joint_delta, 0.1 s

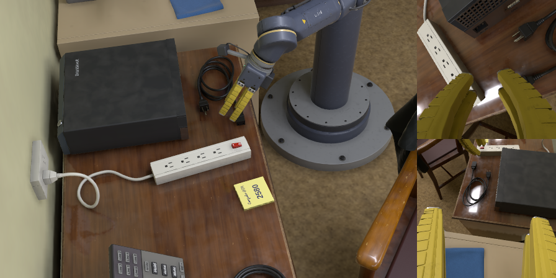R joints 26 60 -34 120 -119 62 -29, 533 -251 278, 40 63 -67, 80 -59 -8, 110. L joints 30 -6 3 75 37 -94 142, 736 136 84, 44 -26 -86, -84 -45 -30, 34. Camera 1530 856 1225, -46 -46 -76, -66 75 -6

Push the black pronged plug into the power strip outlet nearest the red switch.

L511498466489502464463499
